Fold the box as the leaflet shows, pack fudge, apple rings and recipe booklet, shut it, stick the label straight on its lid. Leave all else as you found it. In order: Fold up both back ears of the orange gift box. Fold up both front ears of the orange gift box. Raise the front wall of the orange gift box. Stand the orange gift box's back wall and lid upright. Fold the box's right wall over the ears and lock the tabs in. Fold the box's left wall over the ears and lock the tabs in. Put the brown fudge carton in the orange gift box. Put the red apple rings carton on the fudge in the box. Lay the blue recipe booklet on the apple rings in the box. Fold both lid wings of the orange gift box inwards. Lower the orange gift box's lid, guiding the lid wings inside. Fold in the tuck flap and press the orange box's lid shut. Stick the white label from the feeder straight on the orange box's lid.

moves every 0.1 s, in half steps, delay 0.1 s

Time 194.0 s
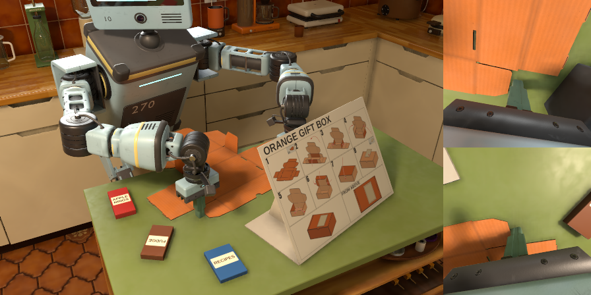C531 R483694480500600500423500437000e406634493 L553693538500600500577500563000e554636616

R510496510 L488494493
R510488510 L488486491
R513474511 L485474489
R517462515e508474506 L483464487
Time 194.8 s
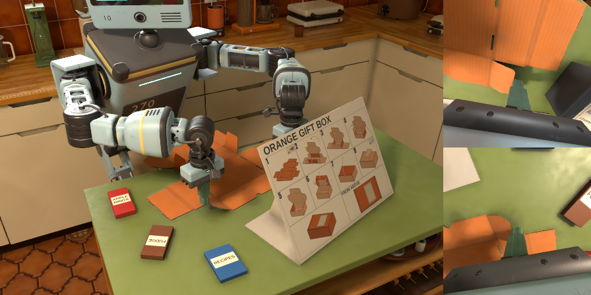C531 R486683482500600499422499437000e410629495 L550682535501600500577499564000e552631612

Re500504500
hold
L494506496
hold
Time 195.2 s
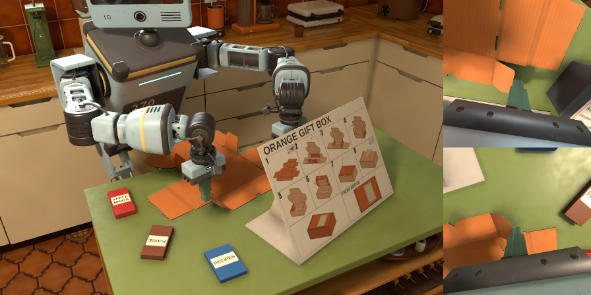C531 R486683483500600499422499437000e410627495 L549681535501600500577499564000e551630612

hold
R487516489 L511514512
R471526475 L527526525
R471540475 L529540525
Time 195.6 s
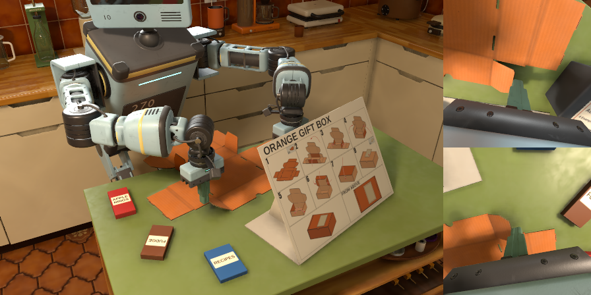C531 R484685481500600499422499437000e409628495 L551683536501600500577499563000e552630613

R485544487 L515544513
R504534504 L496534498
R519512513 L483512485
R525480519 L475480479
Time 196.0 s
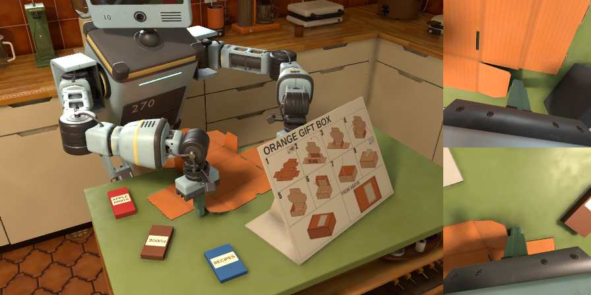C531 R483692480500600500423500437000e406633493 L553691538500600500577500563000e553634616

R523458521 L475456479
R529452527 L469450473
R533462530502498498500 L465462472
R535474530504498496500e529480511 L465474472498500504500
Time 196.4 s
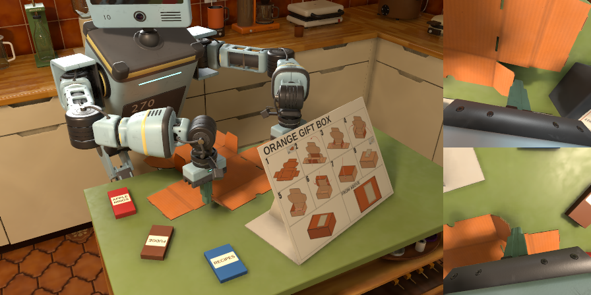C531 R488684484500600499423500437000e411630495 L548682533500600500577500563000e551631611

R535482530506500494500e518490509 L465484470494500508500
R531488527511500485500e504508500 L467492472487500515500
R531496527519500477500e492514494 L469498473481500521500
R533510526521500475500e488526495 L467512474479500525500
